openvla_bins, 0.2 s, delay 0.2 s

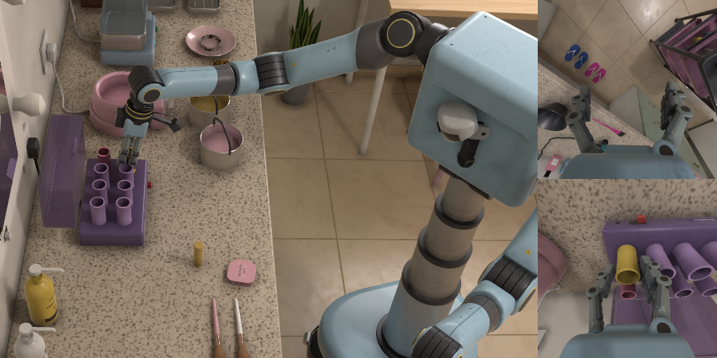R -344 -55 1968, -31 68 67, 8 72 -69, 42. L 259 444 1519, -9 68 73, 75 53 -40, 104. Camera 2338, 9 -68 -73

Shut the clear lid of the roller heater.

130 115 114 129 127 128 103 128 128 128 128 128 128 255
